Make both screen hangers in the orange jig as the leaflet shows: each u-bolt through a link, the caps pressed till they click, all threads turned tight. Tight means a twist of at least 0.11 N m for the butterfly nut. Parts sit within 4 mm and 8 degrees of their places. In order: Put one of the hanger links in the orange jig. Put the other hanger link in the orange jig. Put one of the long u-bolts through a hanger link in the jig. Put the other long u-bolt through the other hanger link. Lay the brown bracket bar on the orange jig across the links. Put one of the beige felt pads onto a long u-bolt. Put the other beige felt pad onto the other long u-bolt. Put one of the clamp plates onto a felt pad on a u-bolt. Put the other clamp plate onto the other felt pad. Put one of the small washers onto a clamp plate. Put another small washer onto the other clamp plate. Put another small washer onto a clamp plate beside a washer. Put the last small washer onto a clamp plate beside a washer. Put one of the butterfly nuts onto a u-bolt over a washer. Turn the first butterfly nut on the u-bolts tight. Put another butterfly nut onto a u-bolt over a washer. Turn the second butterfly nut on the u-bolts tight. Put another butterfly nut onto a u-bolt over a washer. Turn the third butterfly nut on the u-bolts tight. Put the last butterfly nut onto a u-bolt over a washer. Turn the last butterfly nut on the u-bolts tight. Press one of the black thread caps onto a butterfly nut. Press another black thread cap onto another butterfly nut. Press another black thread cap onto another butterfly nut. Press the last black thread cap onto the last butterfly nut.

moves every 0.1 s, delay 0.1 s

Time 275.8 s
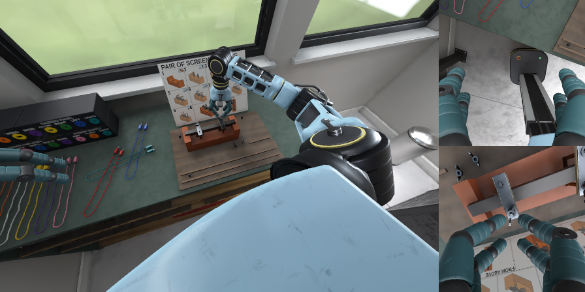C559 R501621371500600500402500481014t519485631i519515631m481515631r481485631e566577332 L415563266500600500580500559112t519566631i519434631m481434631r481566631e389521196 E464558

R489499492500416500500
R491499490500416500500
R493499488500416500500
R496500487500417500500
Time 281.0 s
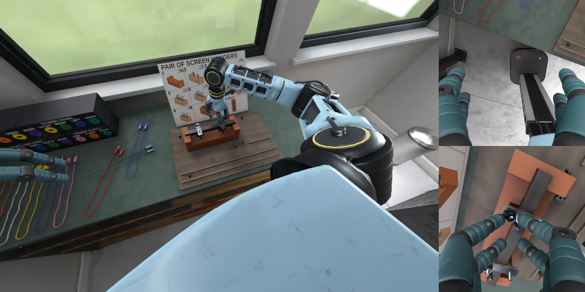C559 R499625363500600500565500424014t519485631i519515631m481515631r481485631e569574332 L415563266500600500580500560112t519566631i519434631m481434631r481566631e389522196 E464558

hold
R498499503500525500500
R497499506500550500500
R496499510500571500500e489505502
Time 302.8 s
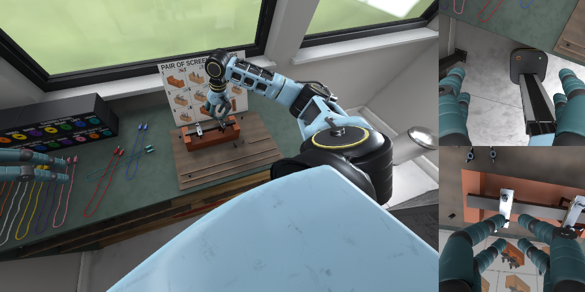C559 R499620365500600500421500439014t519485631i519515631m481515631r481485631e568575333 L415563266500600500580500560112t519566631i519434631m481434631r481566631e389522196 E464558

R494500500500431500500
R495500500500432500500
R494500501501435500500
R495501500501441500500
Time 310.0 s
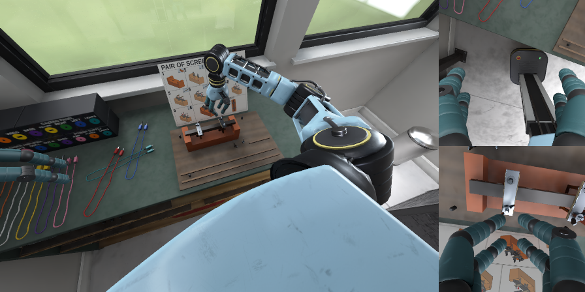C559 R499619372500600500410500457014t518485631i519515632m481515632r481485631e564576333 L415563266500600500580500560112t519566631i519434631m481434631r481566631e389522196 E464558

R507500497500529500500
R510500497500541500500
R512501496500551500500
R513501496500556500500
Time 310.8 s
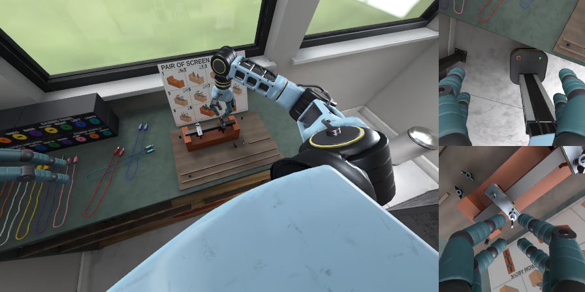C559 R505620370500600500410500544014t518485631i519515632m481515632r481485631e569578330 L415563266500600500580500560112t519566631i519434631m481434631r481566631e389522196 E464558

R504513498500515500500
R502513498500509500500
R501509499
hold
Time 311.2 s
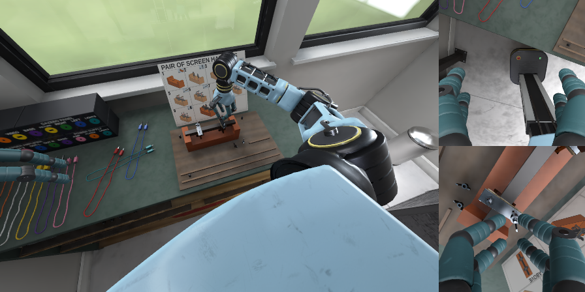C559 R505624370500600500417500556014t518485631i519515632m481515632r481485631e570579329 L415563266500600500580500560112t519566631i519434631m481434631r481566631e389522196 E464558

hold
hold
hold
R503500496500519500500t500502499i500497499m500497499r500502499
R505500494500536500500t500505498i500492497m500492497r500508497
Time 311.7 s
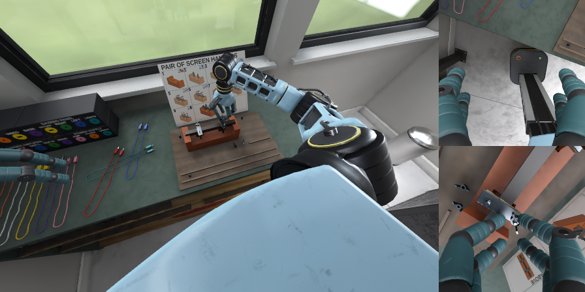C559 R505625370500600500418500557014t518485631i519515632m481515632r481485631e570580329 L415563266500600500580500559112t519566631i519434631m481434631r481566631e389522196 E464558

R505499494500542500500t500502499i500496499m500496499r500503499
R504499494500535500500t500504498i500492497m500493497r500507497
R503499495500527500500t500499501i500501500m500503501r500498501
R503500496500522500500e503500499
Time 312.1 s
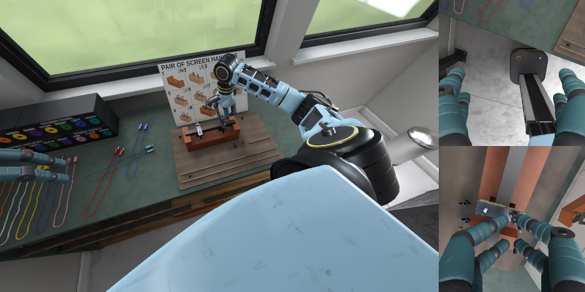C559 R507625369500600500443500582008t518488630i519512631m481510630r481490630e571581328 L415563266500600500580500560112t519566631i519434631m481434631r481566631e389522196 E464558

R503500496500520500500i500502501r500496502
R503500496500519500500
R502499496500519500500
R502500496500519500500i500498500
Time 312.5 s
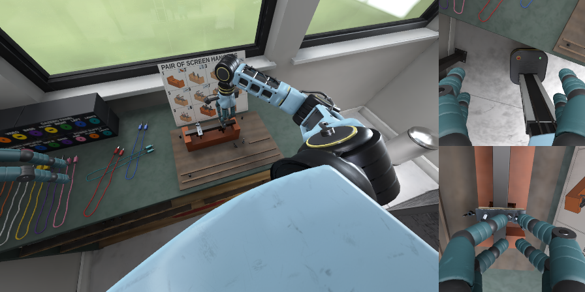C559 R507625367500600500466500594012t518487631i519515632m481513631r481487631e572581328 L415563266500600500580500560112t519566631i519434631m481434631r481566631e389522196 E464558

R501500496500519500500
R501500495500519500500i500497499
R501499495500519500500i500496499
R502499495500520500500
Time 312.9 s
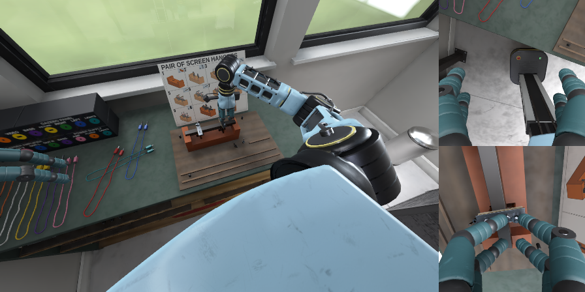C559 R507625366500600500486500599012t518487631i519515632m481513631r481487631e573582327 L415563266500600500580500560112t519566631i519434631m481434631r481566631e389522196 E464558

R502500496500520500500
R502500496500520500500i500495499
R502500496500519500500
R502500496500519500500i500494498
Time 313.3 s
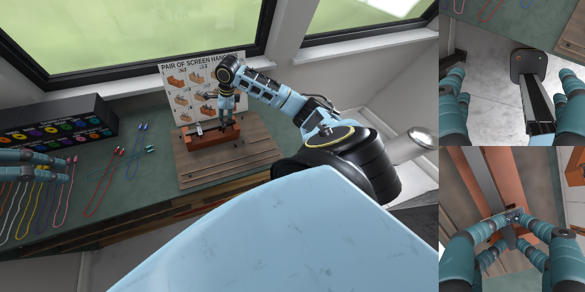C559 R507625365499600500507500600014t518486631i519516632m481513631r481487631e573583327 L415563266500600500580500560112t519566631i519434631m481434631r481566631e389522196 E464558

R503500497500514500500
Rt501502499i500493497
Rt501503499
Ri500493497
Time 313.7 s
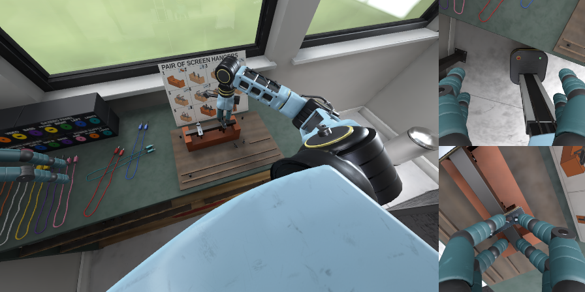C559 R507625365499600500521500598013t518485632i519515632m481513631r481487631e573583326 L416563266500600500580500559112t519566631i519434631m481434631r481566631e389521195 E464558

R502499499500500500500i500493498
Rt500504499
hold
hold
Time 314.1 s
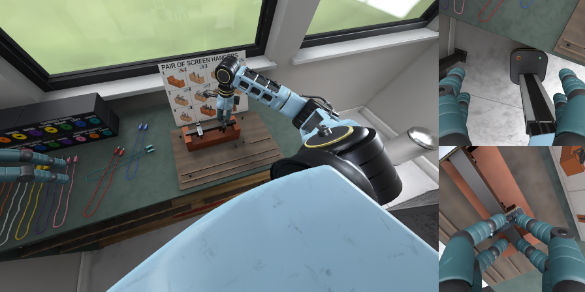C559 R507624365499600500521500598011t519486631i519512631m481513631r481487631e573583326 L416563266500600500580500559112t519566631i519434631m481434631r481566631e389522196 E464558

Rt500504499
hold
R503500499500503500500
R503501499500506499500
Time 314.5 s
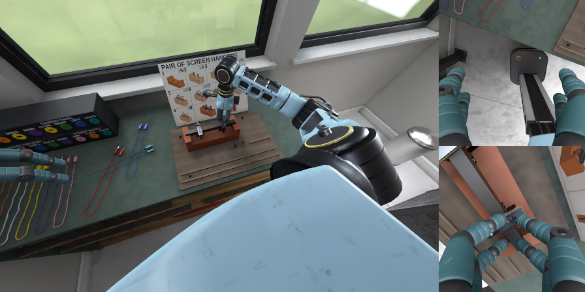C559 R507624365499600500521500598010t519486631i519512631m481513631r481487631e573583326 L415563266500600500580500560112t519566631i519434631m481434631r481566631e389522196 E464558

R503501499500506499500t499505498
Ri500496498
R504501499
hold
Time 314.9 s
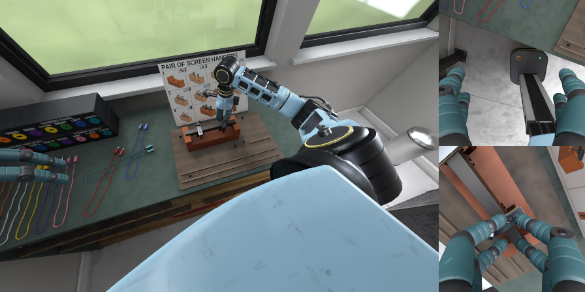C559 R507625365499600501526500597010t518486631i519512631m481513631r481487631e572584326 L415563266500600500580500560112t519566631i519434631m481434631r481566631e389522196 E464558

hold
R503500498499508500500i500496499
R502500498499514500500
R502500498500514499500
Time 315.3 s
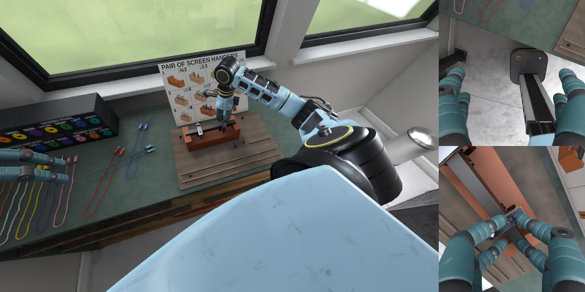C559 R507625365499600500530500596010t518487631i519513631m481513631r481487631e572584326 L415563266500600500580500559112t519566631i519434631m481434631r481566631e389522196 E464558

R503500498500510499500t501505499
Ri500497499
hold
Ri500498499
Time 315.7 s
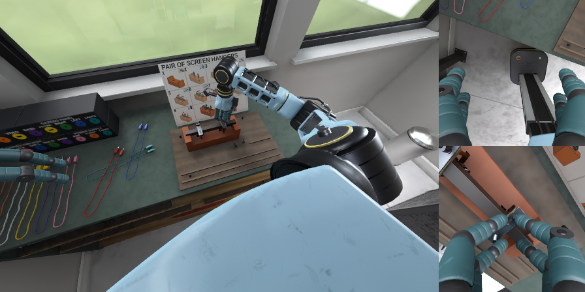C559 R506624364500600500539500592007t519488631i519511631m481513631r481487631e572585326 L416563266500600500580500560112t519566631i519434631m481434631r481566631e389521195 E464558

R504501499i500499500
Rt500503499
Rt500502499
R504500499t499500499i500502500m500502500r500498500
R504495499t499499499
R504489499t499499499i500503500e501493504
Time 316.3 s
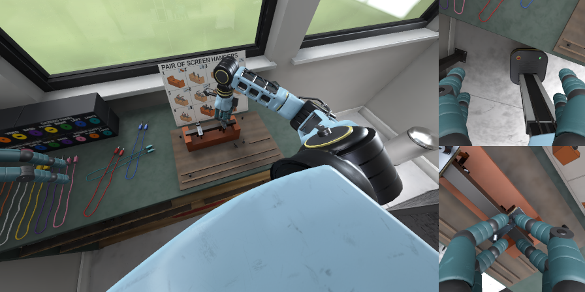C559 R506624364500600500540500592007t519488631i519511630m481514631r481486631e572585326 L416563266500600500580500560112t519566631i519434631m481434631r481566631e389522196 E464558

R504483499t499499499i500504500e502489506
R504481499t500499500i500504501e502486507
R503484499t500498501
hold
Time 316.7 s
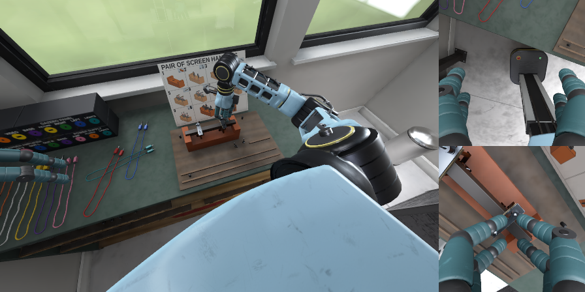C559 R507621364500600500540500592011t518487630i519514631m481515631r481485631e572582327 L415563266500600500580500559112t519566631i519434631m481434631r481566631e389522195 E464558

hold
hold
hold
hold
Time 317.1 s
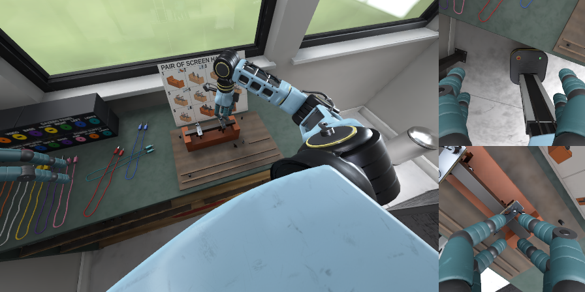C559 R506619364500600500540500592014t518485631i519515631m481515631r481485631e572581328 L415563266500600500580500560112t519566631i519434631m481434631r481566631e389522196 E464558

R501499500500492500500
R500499502500483500500
R500500505500468500500
R500500507500455500500
